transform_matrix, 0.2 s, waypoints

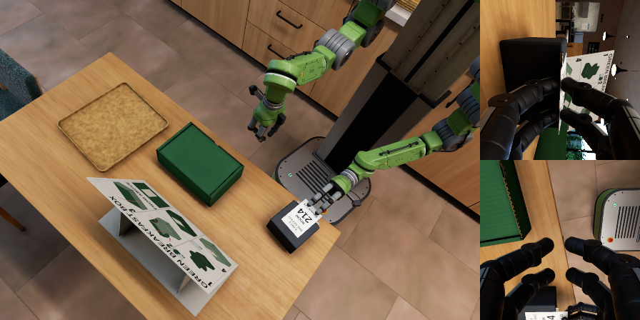R 516 -146 205, 0 0 -100, -100 -1 0, 10, tips 18 -13 146, 18 13 146, -18 13 147, -18 -14 146. L 500 124 75, 100 0 -9, 9 0 100, 0, tips 18 7 147, 18 -7 148, -18 -7 147, -18 8 147. Base. Camera 1028 179 1084, -39 -29 -88, -76 64 12
right matrix: 0.009 -1.000 -0.002 0.516 -1.000 -0.009 0.000 -0.146 0.000 0.002 -1.000 0.205; gripper: 0.010; thumb: 0.018 -0.013 0.146; index: 0.018 0.013 0.146; middle: -0.018 0.013 0.147; ring: -0.018 -0.014 0.146
left matrix: -0.003 0.090 0.996 0.500 1.000 0.001 0.003 0.124 -0.001 0.996 -0.090 0.075; gripper: 0.000; thumb: 0.018 0.007 0.147; index: 0.018 -0.007 0.148; middle: -0.018 -0.007 0.147; ring: -0.018 0.008 0.147
base: 0.000 0.000 0.000

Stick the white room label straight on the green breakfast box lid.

right matrix: 0.008 -1.000 0.004 0.516 -1.000 -0.008 -0.001 -0.146 0.001 -0.004 -1.000 0.205; gripper: 0.011; thumb: 0.018 -0.014 0.147
left matrix: -0.003 0.091 0.996 0.501 1.000 0.001 0.002 0.124 -0.001 0.996 -0.091 0.075; thumb: 0.018 -0.006 0.140; index: 0.018 0.014 0.137; middle: -0.018 0.011 0.137; ring: -0.018 -0.011 0.137
base: 0.000 -0.001 0.000
